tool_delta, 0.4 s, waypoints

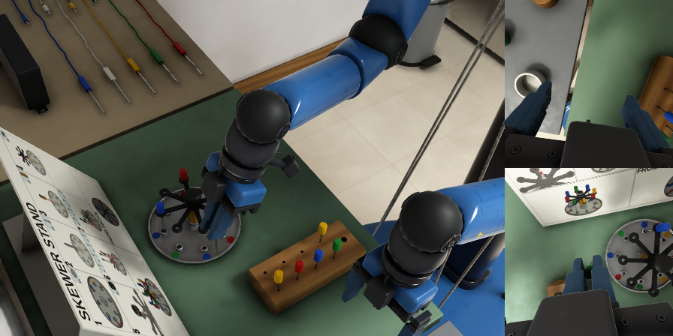R -38 795 543, -31 93 -20, -53 0 85, 12. L 208 823 403, -14 99 -10, -59 0 80, 94. Base. Camera 954, 2 77 64, 100 -3 0

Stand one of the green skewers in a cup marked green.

R531583500501501497488 L500500500 B500500500
